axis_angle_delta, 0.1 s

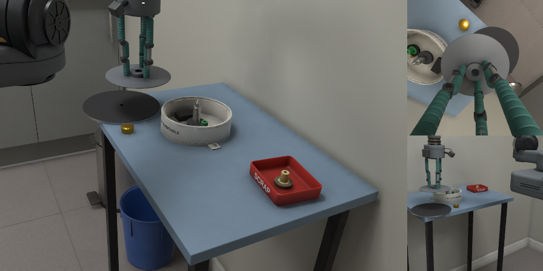R 503 334 120, 0 0 -100, -99 17 0, 42. Camera 161 -579 477, 45 75 -48, 88 -48 7

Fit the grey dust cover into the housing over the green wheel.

position: 3.2 -4.4 0.1; rotation: -0.71 0.68 0.16 0.2; gripper: 3.3
